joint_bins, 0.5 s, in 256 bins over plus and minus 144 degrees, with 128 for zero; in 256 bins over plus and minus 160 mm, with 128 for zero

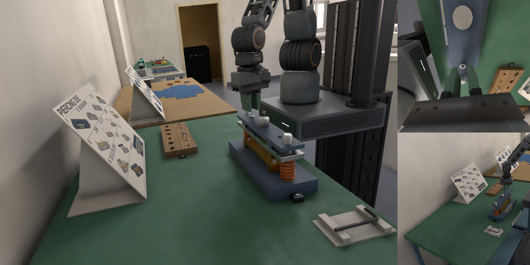R joints -33 4 135 0 41 111, 318 166 165, 0 0 -100, 98 20 0, 17. Torso joints 569. Base. Camera 592 870 371, -14 -93 -34, -98 19 -11

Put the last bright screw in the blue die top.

143 131 123 128 130 96 63 128 128 128 128
